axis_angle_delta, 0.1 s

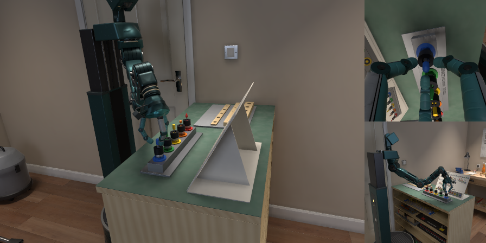R 461 -435 979, 0 0 -100, -81 59 0, 33, tips 0 -24 152, 22 12 152, -22 12 152. Base. Camera 905 -1141 1332, -41 85 -33, 91 42 -7

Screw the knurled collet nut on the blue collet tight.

position: -0.4 0.4 3.8; rotation: -0.02 -0.03 1.00 2.5; gripper: 5.2; thumb: 0.0 -1.1 0.1; index: 0.9 0.5 0.0; middle: -0.9 0.5 0.1
base: 0.0 0.0 0.0
